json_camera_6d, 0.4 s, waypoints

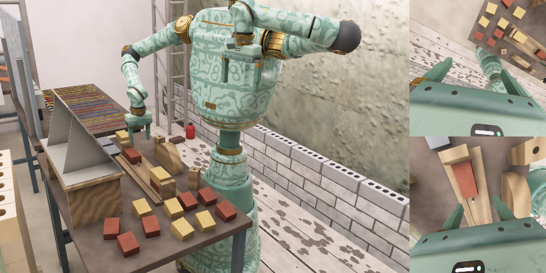R -293 9 1582, -2 92 40, 84 -20 51, 68. L 111 -170 1107, -3 91 41, -75 -29 60, 110. Base. Camera 800, 2 -91 -41
{"right": {"position": [-0.293, 0.009, 1.582], "rotation": [-0.543, -0.347, 0.765, 0.840, -0.199, 0.506], "gripper": 0.068}, "left": {"position": [0.111, -0.170, 1.107], "rotation": [-0.666, 0.287, -0.689, -0.746, -0.291, 0.599], "gripper": 0.110}, "base": [0.000, 0.000, 0.000]}

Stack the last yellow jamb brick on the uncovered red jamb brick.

{"right": {"position": [-0.363, -0.023, 1.715], "rotation": [-0.543, -0.350, 0.764, 0.840, -0.201, 0.504], "gripper": 0.068}, "left": {"position": [0.111, -0.170, 1.107], "rotation": [-0.666, 0.287, -0.689, -0.746, -0.290, 0.600], "gripper": 0.110}, "base": [0.000, 0.000, 0.000]}
